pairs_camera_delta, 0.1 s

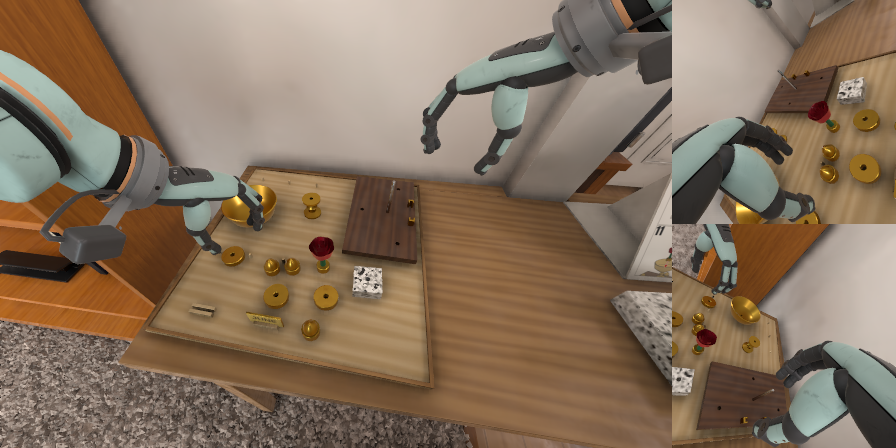R 135 -79 276, 0 66 75, -69 -54 48, 46, tips 13 10 105, 20 69 105, 6 69 105. L -133 13 325, 2 68 74, -68 55 -49, 45, tips 12 -11 105, 20 -68 106, 5 -68 105. Base. Head 0 21. Camera 370, 0 -68 -74

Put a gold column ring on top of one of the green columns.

R: position x=+0 y=+0 z=+0 rotation rx=-0.1 ry=+0.0 rz=+0.0 grip=+9 thumb thumb_x=+0 thumb_y=-5 thumb_z=+0 index index_x=+0 index_y=+5 index_z=+0 middle middle_x=+0 middle_y=+5 middle_z=+0 | L: position x=-18 y=+4 z=+28 rotation rx=+0.5 ry=+1.9 rz=+2.0 grip=+10 thumb thumb_x=+0 thumb_y=+5 thumb_z=+0 index index_x=+0 index_y=-6 index_z=+0 middle middle_x=+0 middle_y=-5 middle_z=+0 | base forward=+0 left=+0 turn_left=+0.0
